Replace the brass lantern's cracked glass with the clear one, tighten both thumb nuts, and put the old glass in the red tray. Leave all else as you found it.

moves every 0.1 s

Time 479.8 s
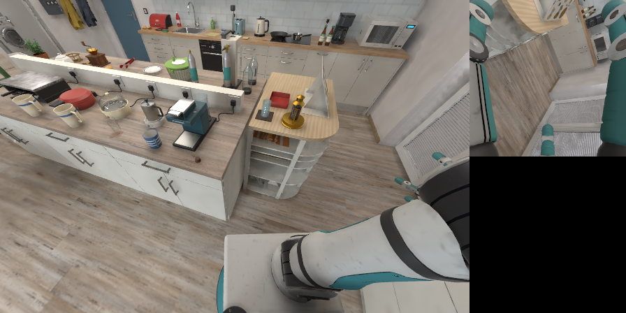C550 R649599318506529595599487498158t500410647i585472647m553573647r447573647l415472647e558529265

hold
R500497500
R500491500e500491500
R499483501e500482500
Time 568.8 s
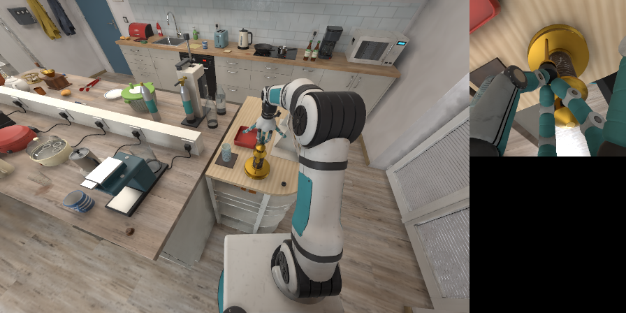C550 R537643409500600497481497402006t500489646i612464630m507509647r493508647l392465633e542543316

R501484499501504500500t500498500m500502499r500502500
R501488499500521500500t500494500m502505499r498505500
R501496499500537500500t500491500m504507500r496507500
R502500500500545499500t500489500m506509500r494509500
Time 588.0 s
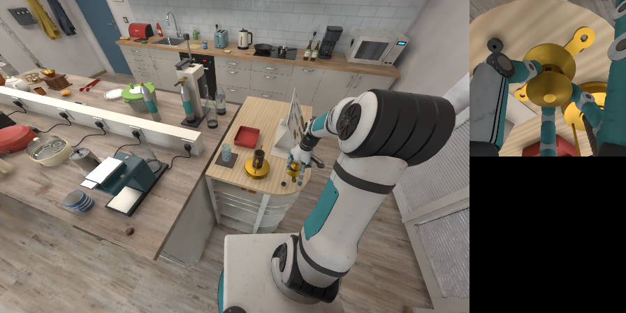C550 R579663377499600500407499536035t500476646i596469642m516522647r485522646l411471645e555535300

R519536502
R510532500501498499500
R504524499
R501516499
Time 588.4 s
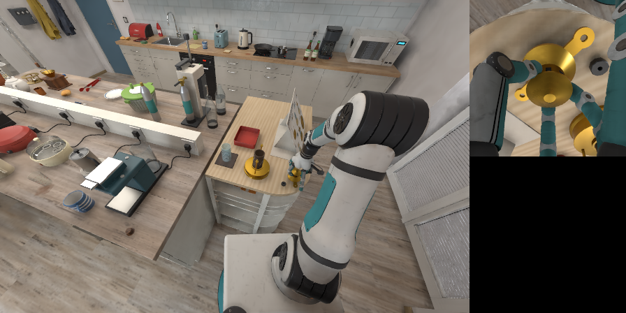C550 R583676377499600500406499533035t500476646i596469642m516522647r485522646l411471645e560540309

R500511499
R500509499
R500505499
hold
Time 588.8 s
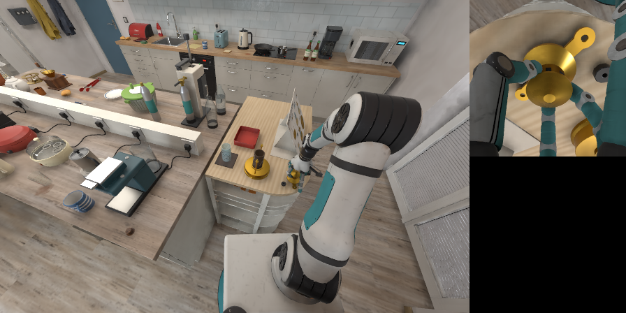C550 R583680377500600500406500533035t500476646i596469642m516522647r485522646l411471645e560542312

Rm492492495r505492496
hold
hold
hold
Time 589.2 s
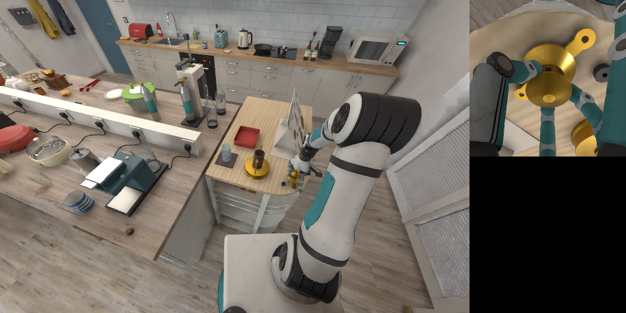C550 R583680377500600500406500533035t500476646i596469642m515522646r485521646l411471645e560542312

R499499499
hold
hold
R500500500
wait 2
Rt500505498m497496498r504496498
Rt500501500m500499500r501500500
Rt500499500m500501500r500501500
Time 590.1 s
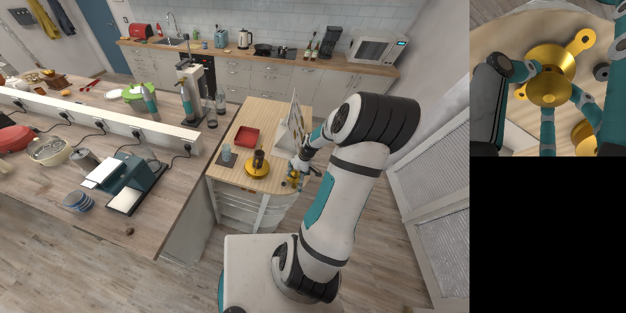C550 R583680377500600501406500533038t500474647i596469642m516523647r484522647l411471645e560542312

Rm500501500r499501500
Rt500499500m500501500
Rm501501500r499501500
Rt500495500i501500499m503504500r497504500l498499499
Rt500489499i509497494m505506500r495507500l488496493
Rt500487500m507509500r493509500l487496492
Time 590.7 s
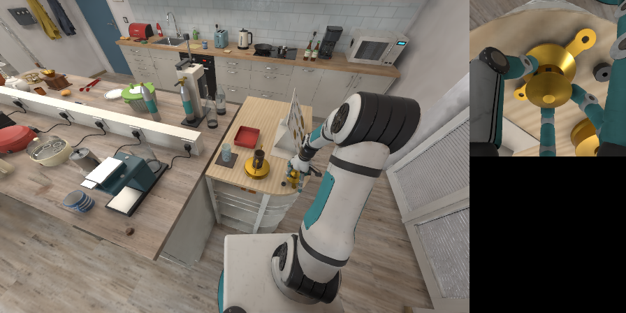C550 R583680377500600501406500533050t500467646i600467640m519527647r481527646l405469643e560542312

Rt500488500i510497493m507509500r493509500l487496492
Rm505506500l488496491
Ri504499497l490496492
Ri504499496l492497493
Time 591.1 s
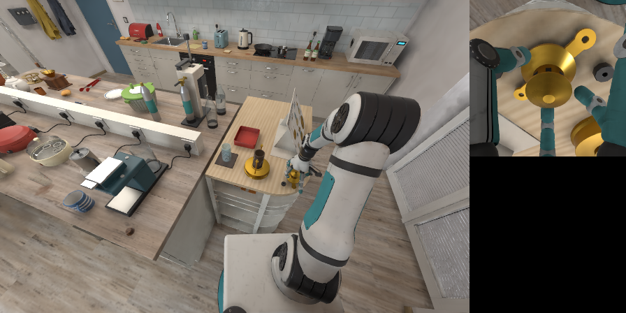C550 R583680377500600501406500533069t500458647i607465634m525534647r475534647l392465633e560542312

Ri504499496r500501500l495498495
hold
Ri507497493l498500499
hold
